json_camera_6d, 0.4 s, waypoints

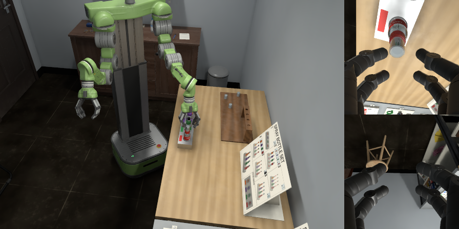R -439 6 1473, -3 98 18, 100 4 -2, 40, tips 18 -28 146, 18 28 147, -18 28 146, -18 -28 146. L 100 60 1615, 4 89 45, 99 -10 12, 37, tips 19 27 146, 18 -27 146, -18 -26 146, -18 26 147. Base. Camera 1254, 2 -76 -65
{"right": {"position": [-0.439, 0.006, 1.473], "rotation": [0.026, -0.180, 0.983, 0.999, 0.036, -0.020], "gripper": 0.040, "thumb": [0.018, -0.028, 0.146], "index": [0.018, 0.028, 0.147], "middle": [-0.018, 0.028, 0.146], "ring": [-0.018, -0.028, 0.146]}, "left": {"position": [0.100, 0.060, 1.615], "rotation": [-0.154, -0.436, 0.887, 0.987, -0.102, 0.121], "gripper": 0.037, "thumb": [0.019, 0.027, 0.146], "index": [0.018, -0.027, 0.146], "middle": [-0.018, -0.026, 0.146], "ring": [-0.018, 0.026, 0.147]}, "base": [0.000, 0.000, 0.000]}

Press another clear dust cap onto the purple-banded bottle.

{"right": {"position": [-0.438, 0.005, 1.474], "rotation": [0.026, -0.179, 0.983, 0.999, 0.037, -0.020], "gripper": 0.040, "thumb": [0.018, -0.028, 0.147], "index": [0.018, 0.028, 0.147], "middle": [-0.018, 0.028, 0.146], "ring": [-0.018, -0.028, 0.146]}, "left": {"position": [0.162, 0.006, 1.660], "rotation": [-0.328, -0.429, 0.842, 0.943, -0.207, 0.262], "gripper": 0.038, "thumb": [0.019, 0.027, 0.146], "index": [0.018, -0.027, 0.147], "middle": [-0.018, -0.027, 0.146], "ring": [-0.018, 0.026, 0.146]}, "base": [0.000, 0.000, 0.000]}
